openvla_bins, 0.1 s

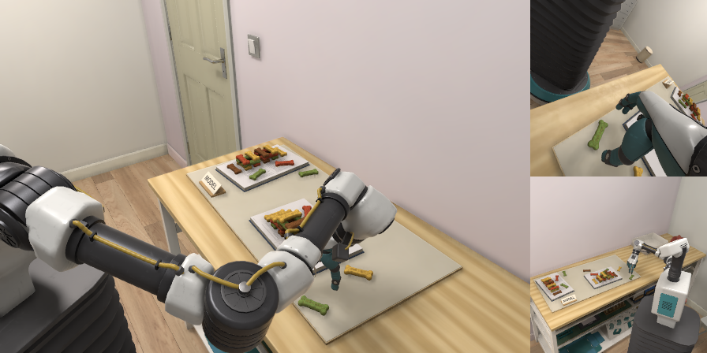R 106 217 872, 5 86 50, -86 -21 46, 78, tips 15 0 124, 24 93 125, 6 93 125, -10 40 66, -21 39 59. Base. Camera 734, -5 -86 -51

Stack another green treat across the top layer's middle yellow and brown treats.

128 137 133 128 128 128 207 128 128 128 128 128 128 128 128 128 128 128 128 128 128 128 128 128 128
